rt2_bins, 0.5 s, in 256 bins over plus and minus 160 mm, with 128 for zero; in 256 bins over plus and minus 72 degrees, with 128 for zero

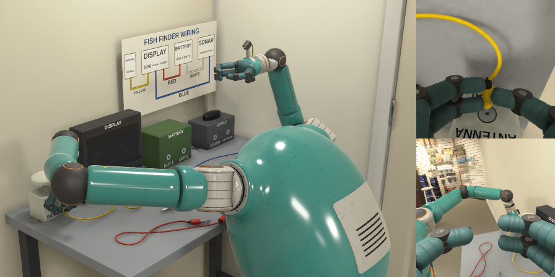R 353 -142 389, 14 99 -7, 99 -15 -6, 24, tips 0 -21 129, 12 20 130, -12 20 130. L 584 295 39, 25 -9 -97, 1 100 -9, 5, tips 0 14 130, 12 -8 131, -12 -9 132. Base. Camera -749 1293 869, 59 -73 -35, -78 -63 1

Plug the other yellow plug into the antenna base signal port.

0 128 128 128 128 128 128 206 128 128 128 128 128 128 128 128 128 137 128 128 128 128 128 255 128 128 128 128 128 128 128 128 128 128 128 128
